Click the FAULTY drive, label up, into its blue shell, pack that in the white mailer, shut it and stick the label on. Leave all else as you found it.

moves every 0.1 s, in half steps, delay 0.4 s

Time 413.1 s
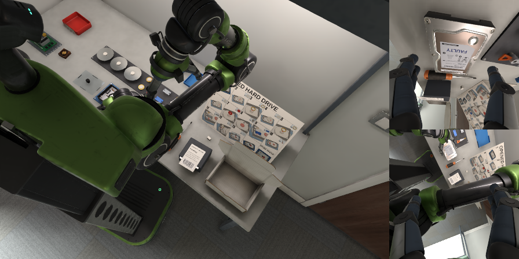C566 R496640338502599515582490556126t500425646i512574647m488574647e542655373 L470781385537591479552499586126t500575645i512426647m488426647e363748349

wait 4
L495498497
hold
hold
hold
L499508498t500496500i500504500m500504500
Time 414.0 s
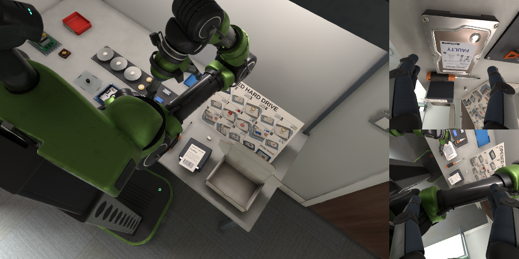C566 R496640338502599515582490556126t500425646i512574647m488574647e542655373 L471782384535591477555500584126t500575645i512426647m488426647e364749349

L500516500t500495500i500505500m500505500
L502530499500498500500t500495500i500505500m500505500
L502538501t500499500i500501500m500501500
L502536499t500491503i500506502m500506502
L500528500t500498500i500502500m500502500
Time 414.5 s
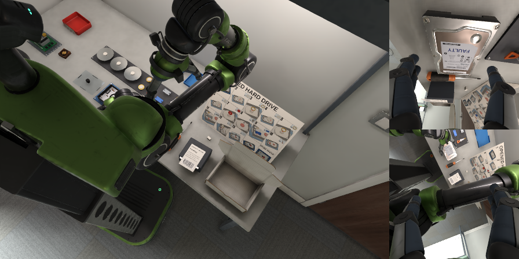C566 R496640338502599515582490556126t500425646i512574647m488574647e542655373 L471783384535591477555500584126t500573646i512428647m488428647e363749349

L500516500499500498500t500492501i500506501m500506501
Lt500486502i500511502m500511502
Lt500503499i500498499m500498499
L498498499
Lt500511497
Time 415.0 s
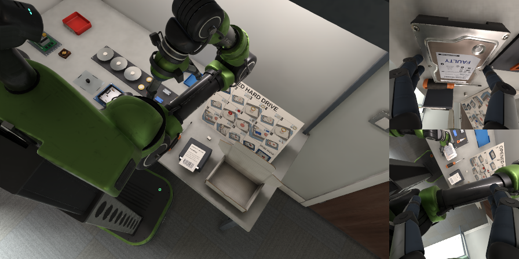C566 R496640338502599515582490556126t500425646i512574647m488574647e542655373 L471790384535591477554500584114t500566647i512434648m488434648e363748349

Lt500504499
hold
R496500501497498505500 Lt500492500i500508500m500508500
R495500506493496512500 L499502498t500488500i500512500m500512500
R492502515485492525500 Lt500489500i500511500m500511500
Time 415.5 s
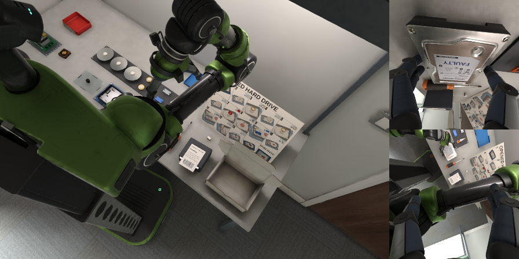C566 R496640338502599515582490556126t500425646i512574647m488574647e542655373 L471790384536591477554500584117t500568646i512434647m488434647e363748349

R491504526475486541500 L500502500501500502500t500498500i500501500m500501500
R488508537469482557500 Lt500491501i500506501m500506501
R488510545466482567500 Lt500476501i500517501m500517501
R489510547465484571500 Lt500463498i500529500m500529500
R490512549465488571500 Li500529500m500529500
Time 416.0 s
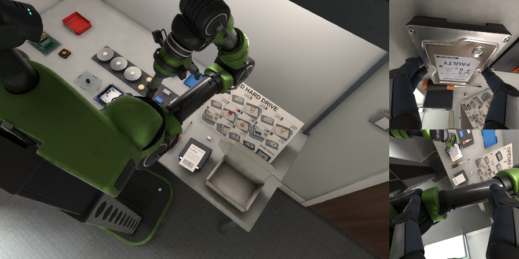C566 R495640340492599509581501559126t500425646i512574647m488574647e542659373 L471790384536591477554500584099t500559646i512443647m488443647e363748349

R490514551465490571500 Lt500464496i500532498m500532498
R491516553466494573500
R491516555464498574500 L497494497
R494518556464502575500 L498486499
R494522558466506573500 L499470498
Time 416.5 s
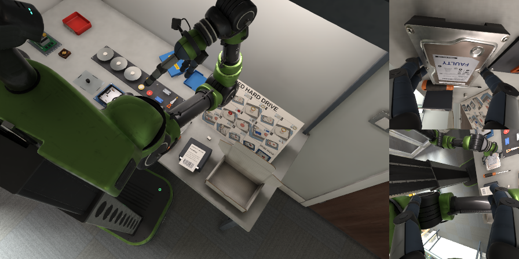C566 R493642349444581482559553561126t500425646i512574647m488574647e535689371 L472790385535591477554500584095t500556646i512443647m488444647e363749349

R497524559466512573500 L500450500i500530499m500530499
R499526561465518571500 L509434508499500498500
R504528563464524569500 L522422525
R509530564466528567500 L545424551501500498500t500465497i500529499m500529499
R514532567465534565500 L570436581503502497500
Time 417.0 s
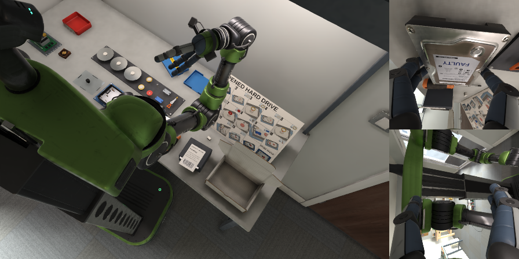C566 R492645362411532467516589543126t500425646i512574647m488574647e521718360 L472788384535591477554500584095t500556645i512444647m488444647e363749349

R516536568464542561500 L587456603
R519538570463546557500 L598472617501504498500
R523540568462550553500 L597488621502506499500
R525542568461554549500 L594502624500508500500
R527546569459556546500 L586516618500508500500
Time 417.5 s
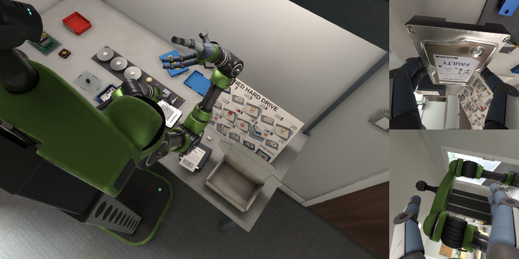C566 R494650377404475486472594521126t500425646i512574647m488574647e504738341 L481774394536591478555499584095t500556645i512444647m488444647e375750354

R531548568458558540500 L575524611500506500500
R535552569454560535500 L558526589501504502500
R537554566453560531500 L537518560
R540558563449560526500 L518510532500502500500
R542560563448560522500
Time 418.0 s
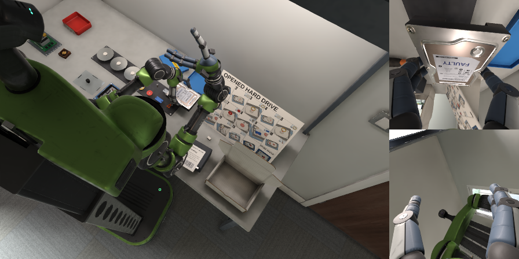C566 R501659393425442533443581513126t500425646i512574647m488574647e487748320 L503774420534591475559500581095t500556645i512444647m488444647e401745371

R543564558444558517500
R544566558441556513500
R542562548444548508500
R534552536454538506500
R524540524465528502500
